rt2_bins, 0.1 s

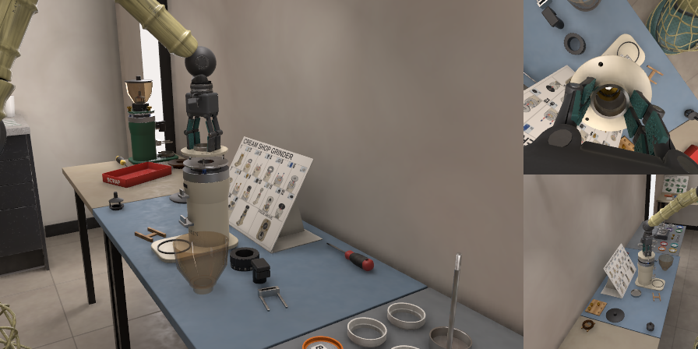R 538 -561 313, 0 0 -100, 3 100 0, 60. Base. Camera -569 -1347 594, 85 46 -27, 47 -88 -1

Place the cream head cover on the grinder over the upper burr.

0 128 128 128 128 128 128 186 128 128 128
